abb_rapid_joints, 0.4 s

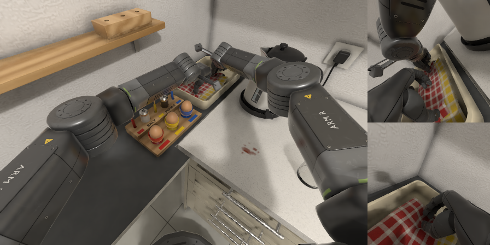R joints 91 19 -111 32 65 -41 75, 783 -312 25, 30 6 -95, 78 -59 20, 11, tips 15 34 124, 24 60 125, 6 60 126, -10 40 66, -22 39 60. L joints 85 -13 -86 42 54 -40 21, 647 -206 55, 32 -6 -95, -68 68 -27, 57, tips 15 -11 124, 24 -82 125, 6 -83 125, -10 -40 66, -21 -39 59. Torso joints 288. Base. Head -11 46. Camera 95 -18 475, 65 -14 -75, -20 -98 1
T_ROB_R: MoveAbsJ [90.8,19.2,-110.9,32.3,65.2,-40.6,75.2], vmax, fine, tool0;
T_ROB_R: g_MoveTo 10.6;
T_ROB_R: Set_thumb [15.2,34.1,124.4];
T_ROB_R: Set_index [23.7,59.7,125.1];
T_ROB_R: Set_middle [6.1,59.8,125.6];
T_ROB_R: Set_ring [-10.1,40.3,66.5];
T_ROB_R: Set_little [-21.7,39.2,60.0];
T_ROB_L: MoveAbsJ [85.0,-13.3,-85.6,42.5,53.8,-39.9,21.2], vmax, fine, tool0;
T_ROB_L: g_MoveTo 56.6;
T_ROB_L: Set_thumb [14.8,-10.9,124.4];
T_ROB_L: Set_index [23.7,-82.4,125.2];
T_ROB_L: Set_middle [6.2,-82.7,125.3];
T_ROB_L: Set_ring [-9.7,-40.2,65.6];
T_ROB_L: Set_little [-21.3,-38.7,59.3];
Set_torso [288.3];
Set_base [0.0,0.0,0.0];
Set_head [-11.4,45.9];

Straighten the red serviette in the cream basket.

T_ROB_R: MoveAbsJ [90.8,19.1,-110.9,32.2,65.2,-40.6,75.2], vmax, fine, tool0;
T_ROB_R: g_MoveTo 10.2;
T_ROB_R: Set_thumb [15.2,35.0,124.4];
T_ROB_R: Set_little [-21.4,39.3,60.1];
T_ROB_L: MoveAbsJ [84.2,-17.0,-86.3,37.0,53.3,-38.9,19.7], vmax, fine, tool0;
T_ROB_L: g_MoveTo 45.2;
T_ROB_L: Set_thumb [14.9,-15.8,124.4];
T_ROB_L: Set_index [23.6,-79.6,125.7];
T_ROB_L: Set_middle [6.1,-79.2,125.3];
T_ROB_L: Set_ring [-9.7,-40.2,66.6];
T_ROB_L: Set_little [-21.3,-39.7,59.3];
Set_head [-11.5,46.0];
